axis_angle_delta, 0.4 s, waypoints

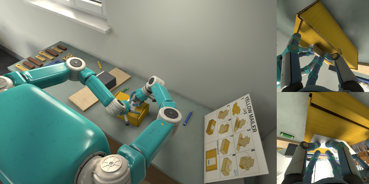R 516 -15 900, -26 54 -80, -89 19 41, 22, tips 0 -17 123, 18 0 123, 0 18 123, -18 0 123. L 452 -19 907, 63 16 -76, -76 -5 -65, 0, tips 0 7 124, 75 0 122, 0 -2 123, -75 0 122. Base. Camera -54 -404 1699, 59 36 -72, 55 -83 3

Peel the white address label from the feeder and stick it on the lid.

right position: -0.1 -0.1 -1.1; rotation: -0.56 0.77 0.29 0.1; gripper: 2.7; thumb: 0.0 -0.5 0.2; index: 0.4 0.0 0.2; middle: 0.0 0.1 0.0; ring: 0.0 0.0 0.0
left position: 0.0 0.0 0.0; thumb: 0.0 -0.6 -0.3; index: 0.0 0.0 0.0; middle: 0.0 0.9 -0.5; ring: 0.0 0.0 0.0
base: 0.0 0.0 0.0
